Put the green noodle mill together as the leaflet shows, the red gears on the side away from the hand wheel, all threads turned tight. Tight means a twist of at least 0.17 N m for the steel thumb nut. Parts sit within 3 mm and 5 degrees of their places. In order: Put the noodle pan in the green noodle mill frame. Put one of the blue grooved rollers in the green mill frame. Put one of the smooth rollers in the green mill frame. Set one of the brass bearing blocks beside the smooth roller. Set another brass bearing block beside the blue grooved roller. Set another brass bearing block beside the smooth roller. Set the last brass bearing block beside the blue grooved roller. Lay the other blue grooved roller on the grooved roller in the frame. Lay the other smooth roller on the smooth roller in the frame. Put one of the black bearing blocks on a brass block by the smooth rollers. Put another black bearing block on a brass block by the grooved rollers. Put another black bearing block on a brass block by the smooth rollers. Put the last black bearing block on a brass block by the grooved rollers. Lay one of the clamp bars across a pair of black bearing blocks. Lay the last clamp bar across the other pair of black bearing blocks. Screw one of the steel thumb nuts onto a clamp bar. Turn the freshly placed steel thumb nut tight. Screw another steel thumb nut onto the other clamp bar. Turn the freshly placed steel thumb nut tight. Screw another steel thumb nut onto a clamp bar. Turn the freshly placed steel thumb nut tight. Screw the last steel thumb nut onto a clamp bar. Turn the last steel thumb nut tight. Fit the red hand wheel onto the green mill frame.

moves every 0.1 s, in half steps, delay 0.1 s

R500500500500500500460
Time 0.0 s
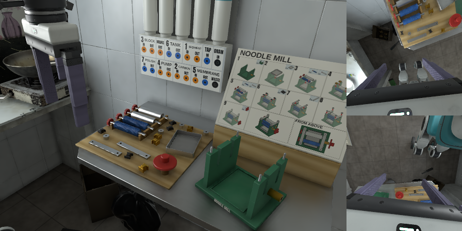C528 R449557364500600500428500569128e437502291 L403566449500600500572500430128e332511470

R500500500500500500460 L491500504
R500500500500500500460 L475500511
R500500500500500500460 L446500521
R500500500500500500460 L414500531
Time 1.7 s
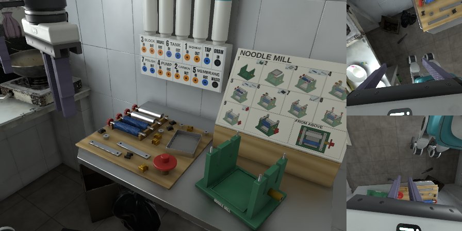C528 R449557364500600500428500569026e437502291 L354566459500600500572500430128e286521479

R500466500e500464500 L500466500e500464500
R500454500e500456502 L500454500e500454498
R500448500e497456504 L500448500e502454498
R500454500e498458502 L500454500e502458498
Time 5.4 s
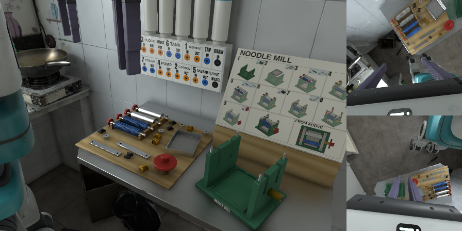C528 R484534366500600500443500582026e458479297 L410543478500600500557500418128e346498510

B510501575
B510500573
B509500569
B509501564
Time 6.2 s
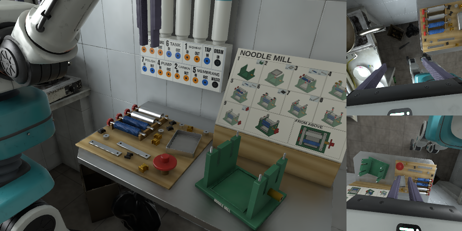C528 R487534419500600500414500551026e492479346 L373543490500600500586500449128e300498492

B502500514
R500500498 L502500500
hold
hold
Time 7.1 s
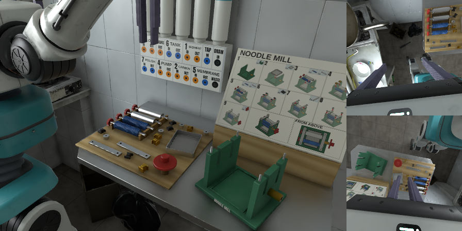C528 R486534423500600500412500548026e494479349 L370543490500600500588500452128e298498491

R504482503500508500500
R511496508500520500500
R520524512500530500500
R529558516500544500500
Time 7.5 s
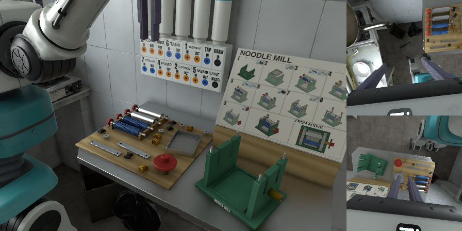C528 R487532424500600500416500555026e493478350 L370543490500600500588500452128e298498491

R535584520500554500500
R536600522500558500500
R538608522500562500500
R538610522500562500500
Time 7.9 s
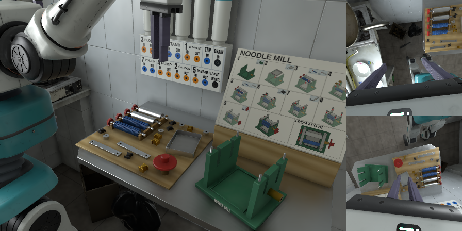C528 R494549428500600500443500582026e495479353 L370543490500600500588500452128e298498491

R538610522500562498500
R540612523500562498500e512502552
R538614522502560498500e519512557
R534618522502554498500e534536552
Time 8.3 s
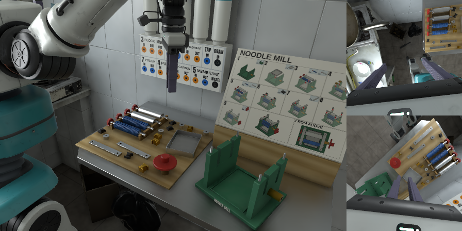C528 R503574433499600499488501599026e499481363 L370543490500600500588500452128e298498491

R529624516502546498500e535546556
R524628513502536498500
R516628512500526498500
R511622508502516498500
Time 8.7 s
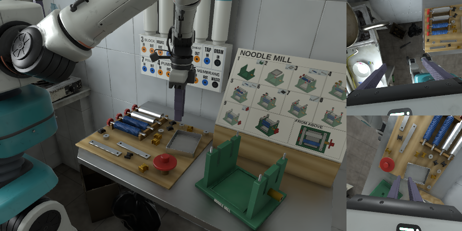C528 R509602436500600499524501597026e506489377 L370543490500600500588500452128e298497491

R507610506502508498500
R504584503502504500500
R502556502
R500532502
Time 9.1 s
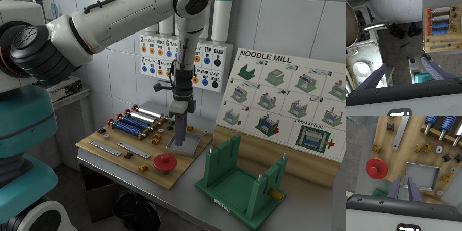C528 R511626437500600499533501595026e509501390 L370543490500600500588500452128e298497491

R500516502
R500506502
hold
hold
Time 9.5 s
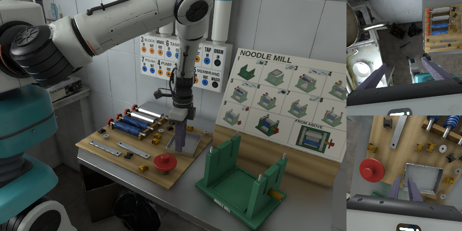C528 R511631438500600500532500595026e510503392 L370543490500600500588500452128e298497491

hold
hold
R496508497
R495516497e504512503
R496522499e506520501
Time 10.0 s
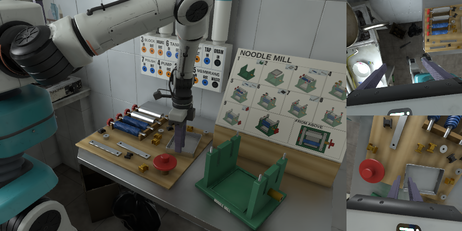C528 R510633437500600500532500595026e510505393 L370543490500600500588500452128e298497491

R498524500e506520501
R500518498e504514503
R500510500e502506502
Re502504500
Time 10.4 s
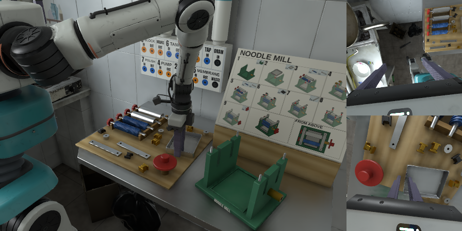C528 R510636437500600500532500595026e511508393 L370543490500600500588500452128e298498491

hold
hold
R502500500500500498474
hold
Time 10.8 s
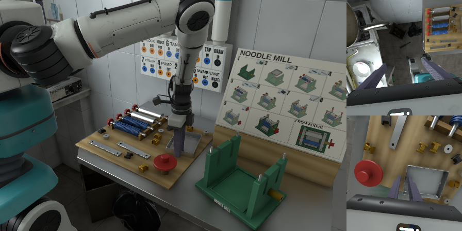C528 R510637437500600500532500595026e511508393 L370543490500600500588500452128e298497491

R500500500500500500500
hold
hold
hold
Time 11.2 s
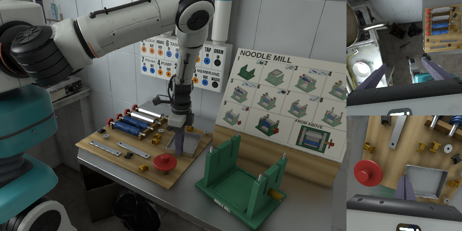C528 R510637437500600500532500595002e511508394 L370543490500600500588500452128e298497491

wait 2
R500486500
R500468500
R500440498
R504414491500502500500
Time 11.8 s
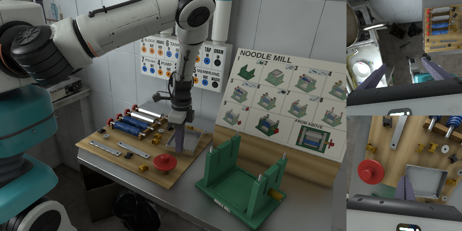C528 R510629437500600500532500595002e511503389 L370543490500600500588500452128e298497491

R512394480500506500500
R521388468500508500500
R534398446498514500500
R546414428498518500500
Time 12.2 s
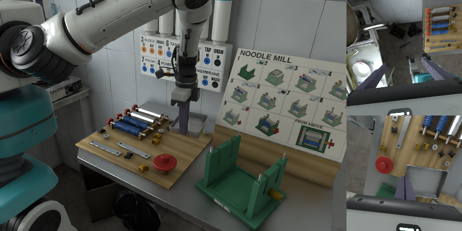C528 R514608431501600501537499593002e509495375 L370543490500600500588500452128e298497491

R555432413498522500500
R559444404498524500500e472496398
R562450401498526500500e464488417
R564452401498526500500e461480434
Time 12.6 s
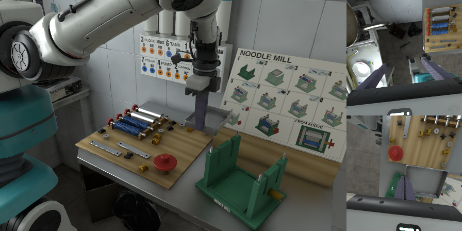C528 R528592409500600501555499584002e503493346 L370543490500600500588500452128e298498491

R563454403498524500500e462478449
R561462406498524500500
R552488419498520500500
R540520437498516498500
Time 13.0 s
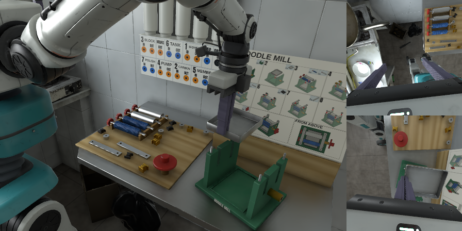C528 R539585392499600501567500574002e497490337 L370543490500600500588500452128e298497491

R529558457498512498500
R520590474498508500500
R509612486
R505620495
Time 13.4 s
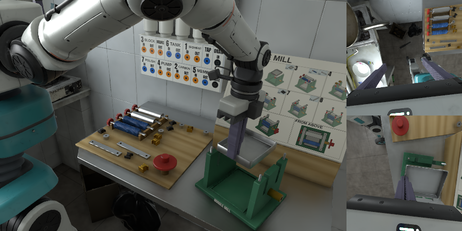C528 R544601383499600500573501569002e499495336 L370543490500600500588500452128e298497491

R502612500
R500598500
R500572500
R500548500
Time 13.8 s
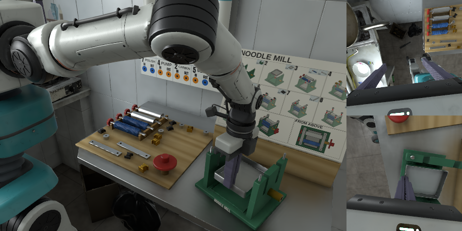C528 R545624383499600500573501569002e506509338 L370543490500600500588500452128e298497491

R500526500500500498500
R500514500
hold
hold
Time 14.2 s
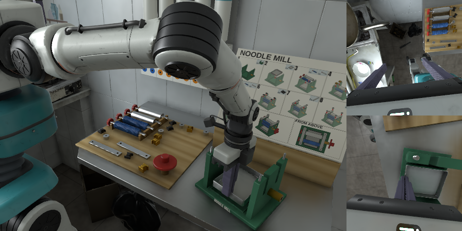C528 R544630383500600500573500569002e508515338 L370543490500600500588500452128e298497491

hold
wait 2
R503510505
R503518505
R502520502500500498500
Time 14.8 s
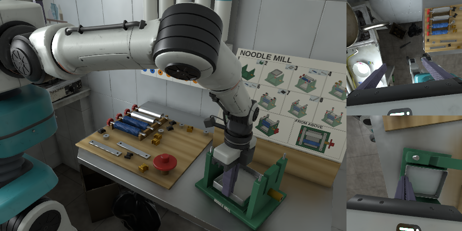C528 R545631383500600500573500569002e508516338 L370543490500600500588500452128e298497491

R502516502
R500508502
hold
hold
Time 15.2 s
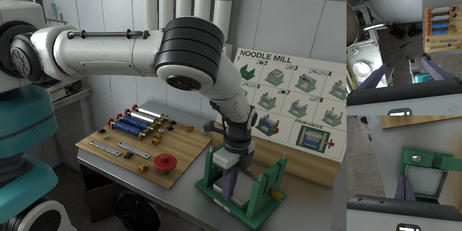C528 R545634384501600500573500569002e509519338 L370543490500600500588500452128e298497491

R500500500500500500516
hold
hold
hold
hold
